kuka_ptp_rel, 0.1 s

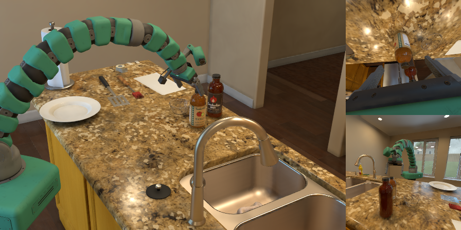R joints 48 16 -2 14 15 15 -22, 604 -523 186, 46 -26 -85, 50 87 0, 110. Torso joints 385. Camera -1020 -875 883, 87 23 -44, 26 -97 1

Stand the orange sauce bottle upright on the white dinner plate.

; hold
